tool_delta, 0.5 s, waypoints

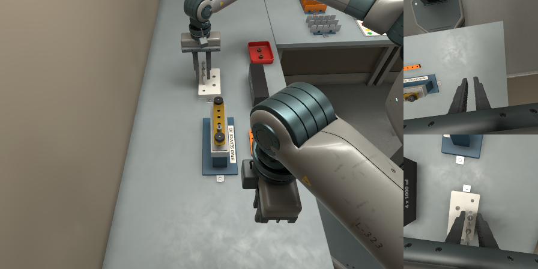R -30 660 783, 0 100 0, -100 0 2, 28. L 85 489 191, 0 100 0, -1 0 -100, 16. Base. Camera 729, -4 79 61, 100 5 0

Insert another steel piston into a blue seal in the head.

R499500500499500500472 L500500500500500500500 B500500500
